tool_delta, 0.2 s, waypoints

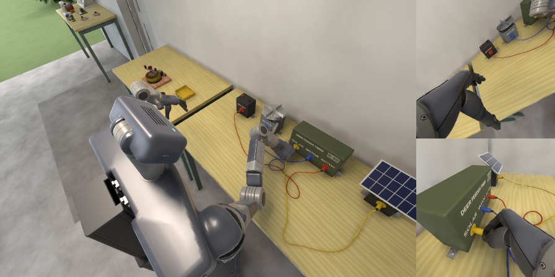R 325 885 604, 47 80 37, 61 0 -79, 0, tips 12 47 123, 16 56 127, 6 45 62, -10 43 56, -22 42 51. L -247 694 742, 0 100 0, -79 0 -62, 96, tips 15 12 123, 21 -106 124, 4 -106 125, -13 -107 122, -28 -104 102. Base. Camera 925, -9 77 63, 99 12 0

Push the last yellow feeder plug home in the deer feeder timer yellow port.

R498503493501502498509t502479501i499512499m500499508r500497509l501498508 L499497501500500500500 B501500501
